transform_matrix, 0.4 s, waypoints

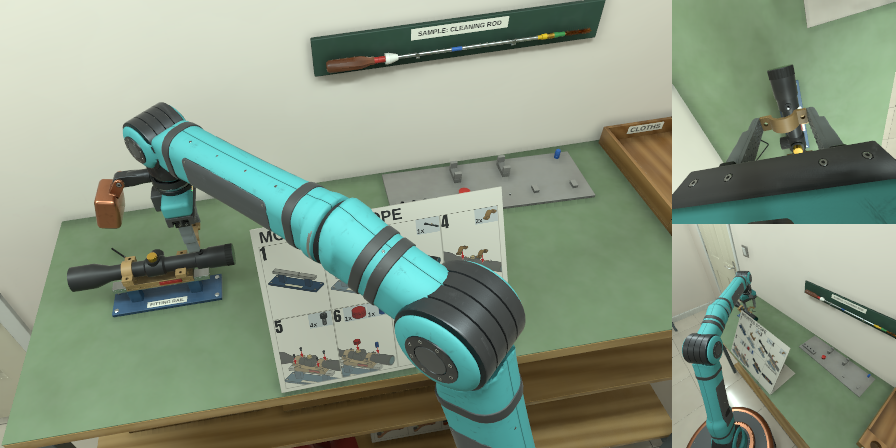R 610 487 1014, 0 0 -100, -100 -1 0, 62. Base. Camera -147 281 1757, 70 -6 -72, -15 -99 -7
matrix: 0.008 -1.000 0.002 0.610 -1.000 -0.008 -0.002 0.487 0.002 -0.002 -1.000 1.014; gripper: 0.062
base: 0.000 0.000 0.000

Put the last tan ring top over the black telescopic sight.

matrix: 0.007 -1.000 0.000 0.602 -1.000 -0.007 0.003 0.529 -0.003 0.000 -1.000 1.004; gripper: 0.058
